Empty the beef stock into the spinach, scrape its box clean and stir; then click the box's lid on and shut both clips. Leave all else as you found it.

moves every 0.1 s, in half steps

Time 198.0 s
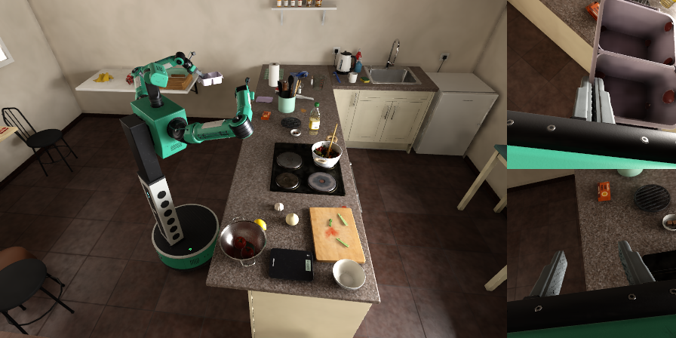C541 R489715683511563577599500486064e482683545 L403709776566572523541491409002e277701769

B535522480
B531519482
B526516485
B521514488
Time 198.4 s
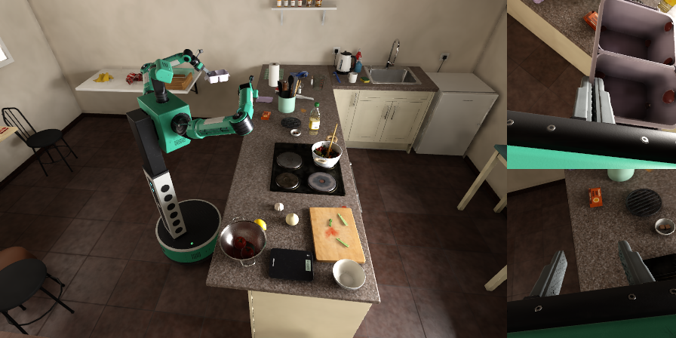C541 R496715690515562577598500481064e482683552 L414709786567572520537491407002e289701787

B516511490
B512508492
B507504496
B503502498
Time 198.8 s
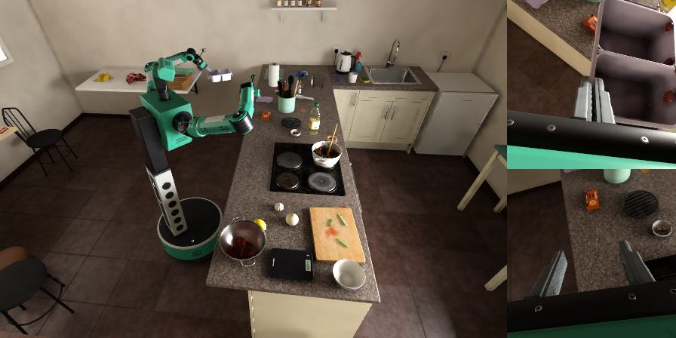C541 R499714692516562576598500480064e482683555 L418708790567572518535491407002e295701795

B501504498
B502509495
B505514491
B507520487
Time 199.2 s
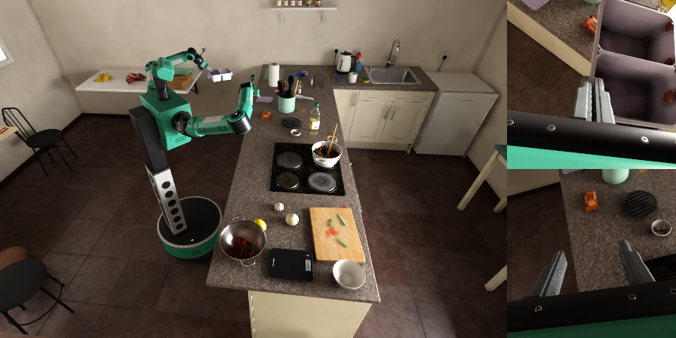C541 R498714692518562576597500478064e480683557 L420708792568571517533492406002e296701799

B508525483
B510531480
B512535477
B514541473
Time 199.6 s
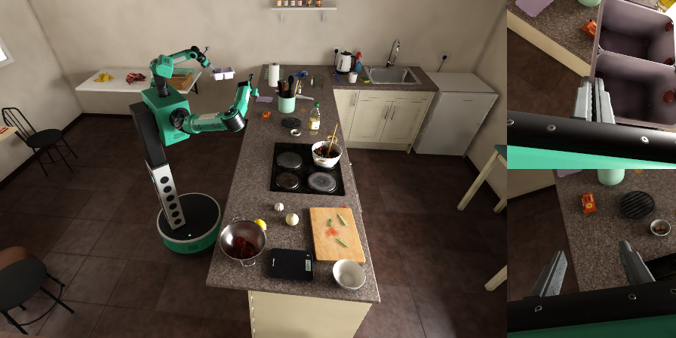C541 R496714696522562575596500472064e471683562 L424708801569572513527491404002e301701813

B515545470
B517550468
B518554465
B520558462
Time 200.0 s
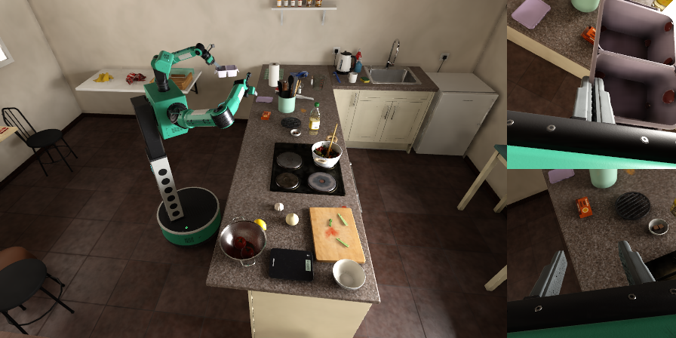C541 R494714703529562572593500463064e456683571 L432708814569572506518491402002e310701838

B521559460
B523564458
B523566457
B524568455
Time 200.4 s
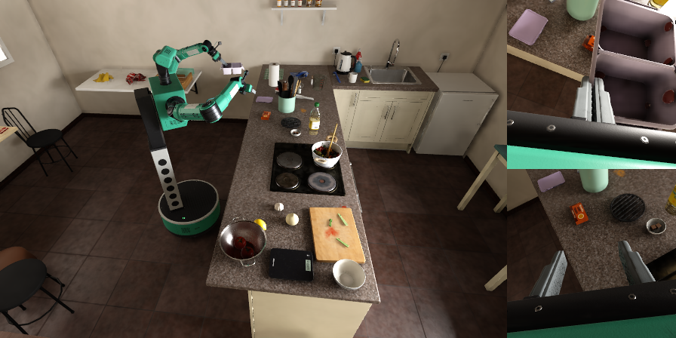C541 R492714712538562568587500452064e439683585 L444708829570572498506491401002e326701867

B525570453
B526571453
B526572453
B526573452
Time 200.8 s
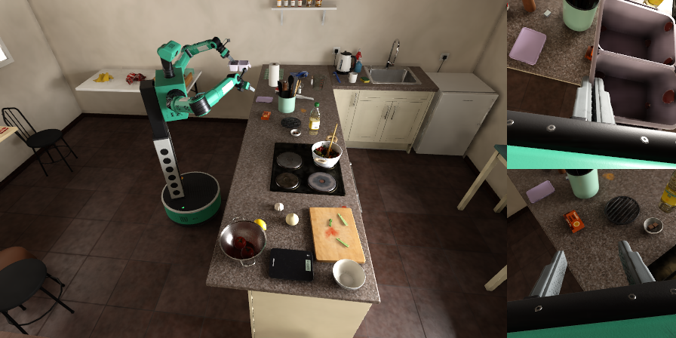C541 R491714722547562562580500440064e421683603 L460708845569572488492491401002e348701898

B526573451
B526572452
B526572453
B525571454
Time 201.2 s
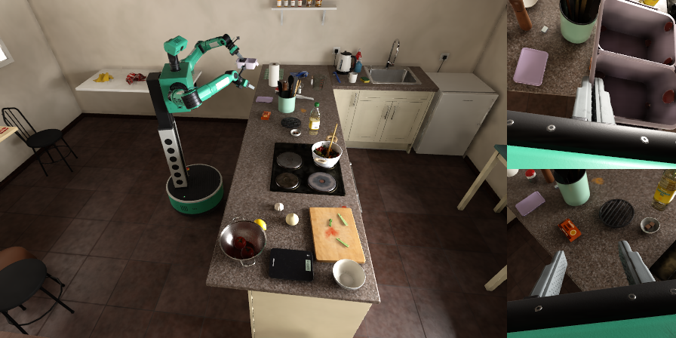C541 R492714732555562555571500429064e406683624 L478708858567572479478491403002e374701926

B525569455
B524567456
B523565457
B521561459
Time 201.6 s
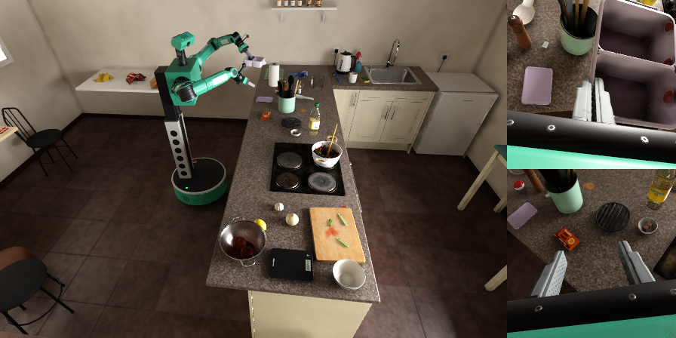C541 R494714741562562548561499421064e395683645 L496708868563572470466491406002e402701949

B521559460
B519555464
B518552467
B516547469
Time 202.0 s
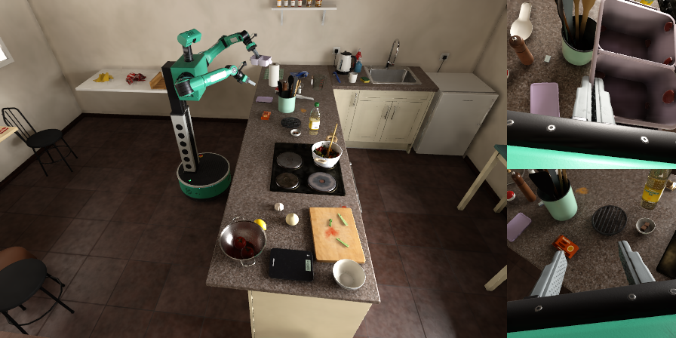C541 R496714748567562541553499415064e387683664 L512708874560572464457491410002e427701965

B515543471
B513538475
B511533478
B509528481
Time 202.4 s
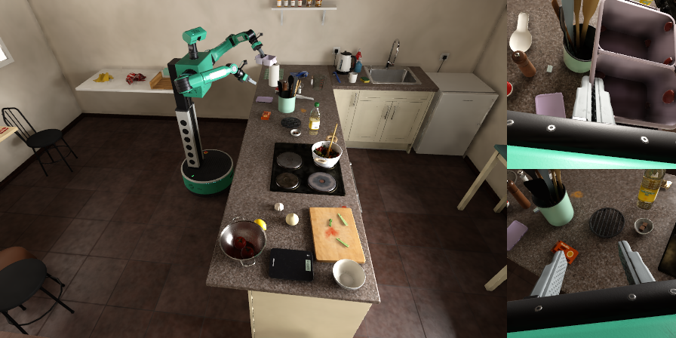C541 R498714753569562536547499411064e383683677 L523708877557572460450491414002e446701974

B507523485
B506518489
B504512493
B502506496
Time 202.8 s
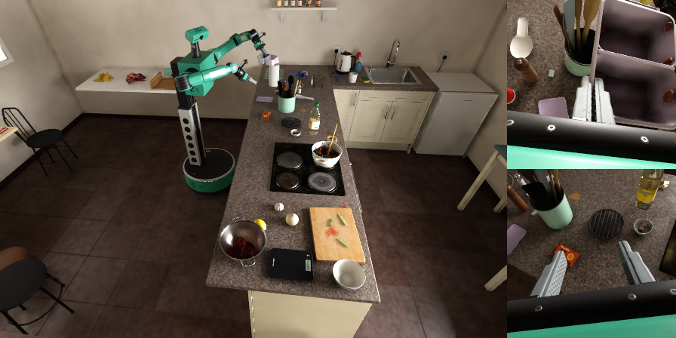C541 R499714755570562534544499410064e382683684 L527708879556572458448491415002e455701979

hold
hold
hold
hold
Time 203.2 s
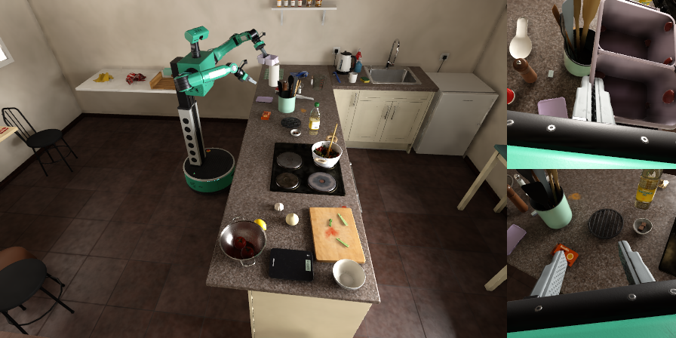C541 R498714754570562534544500410064e382683684 L527708878556572458448491415002e455701979

hold
hold
hold
hold
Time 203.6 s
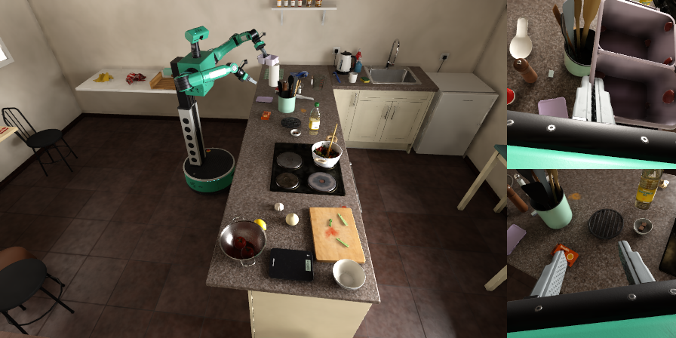C541 R499714754570562534544500410064e382683684 L527708878556572458448491415002e455701979

hold
hold
hold
hold
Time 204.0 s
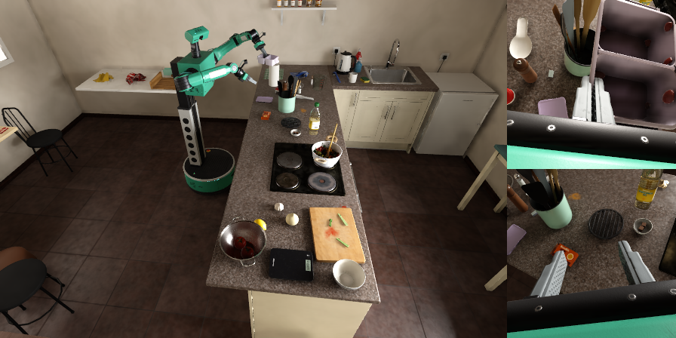C541 R499714754570562534544500410064e382683684 L527708878556572458448491415002e455701979

hold
hold
hold
hold
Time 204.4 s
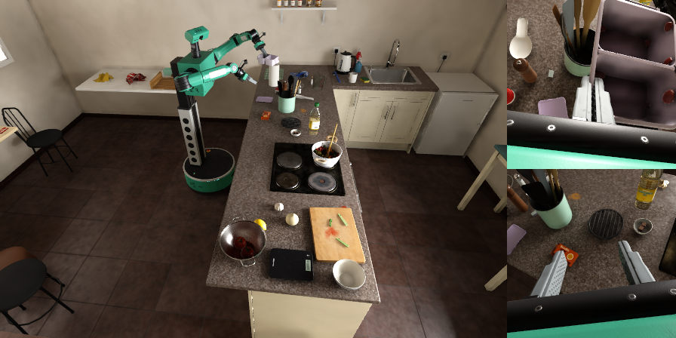C541 R499714754570562534544500410064e382683684 L527708878556572458448491415002e455701979

hold
hold
hold
hold
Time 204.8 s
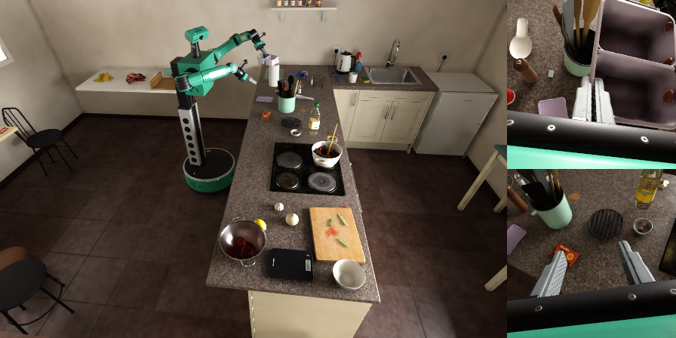C541 R499714754570562534544500410064e382683684 L527708878556572458448491415002e455701979

hold
hold
hold
hold
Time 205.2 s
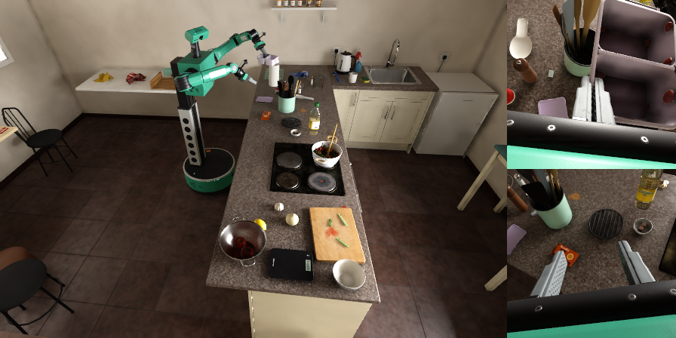C541 R499714754570562534544500410064e382683684 L527708878556572458448491415002e455701979

hold
hold
hold
hold
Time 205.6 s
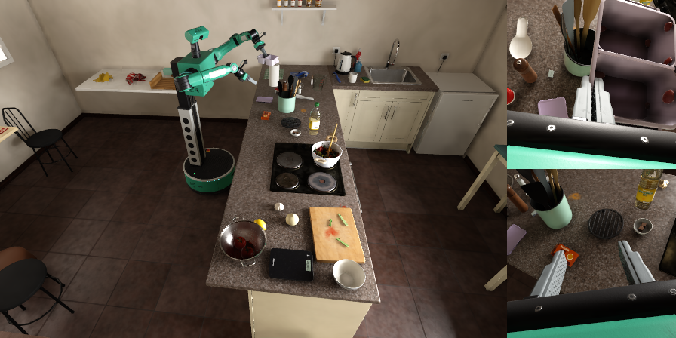C541 R499714754570562534544500410064e382683684 L527708878556572458448491415002e455701979

hold
hold
hold
hold
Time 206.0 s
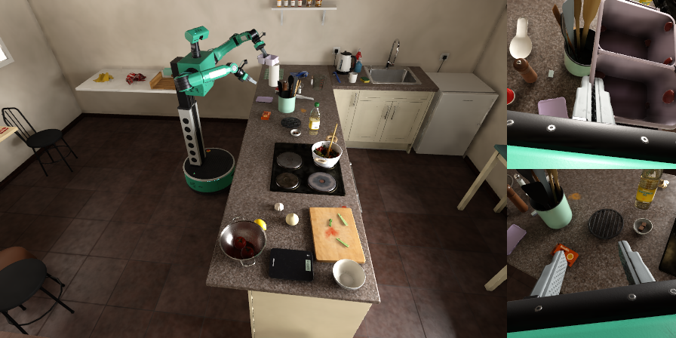C541 R499714754570562534544500410064e382683684 L527708878556572458448491415002e455701979

hold
hold
hold
hold
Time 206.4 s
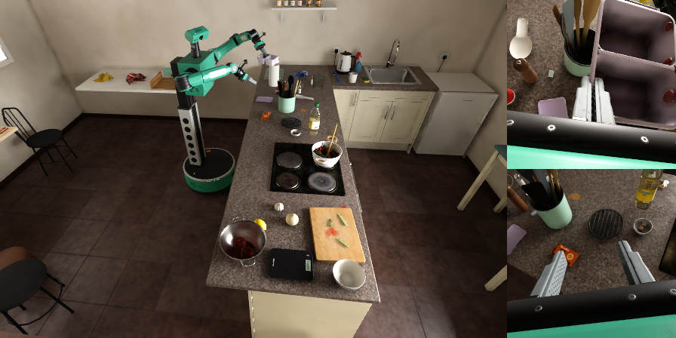C541 R499714754570562534544500410064e382683684 L527708878556572458448491415002e455701979

hold
hold
hold
hold
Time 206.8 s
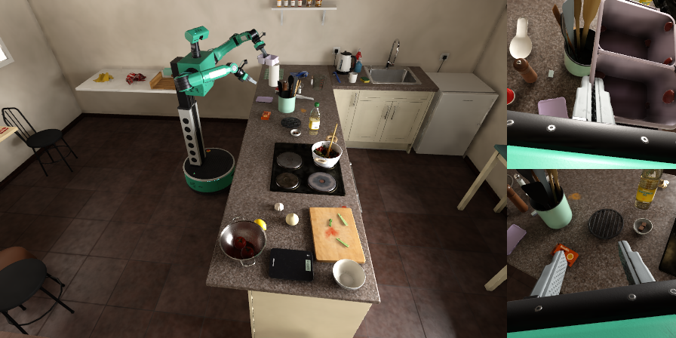C541 R499714754570562534544500410064e382683684 L527708878556572458448491415002e455701979

hold
hold
hold
hold
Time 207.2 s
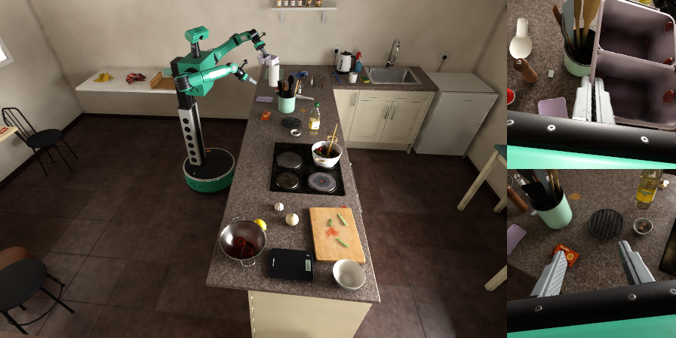C541 R499714754570562534544500410064e382683684 L527708878556572458448491415002e455701979

hold
hold
hold
hold
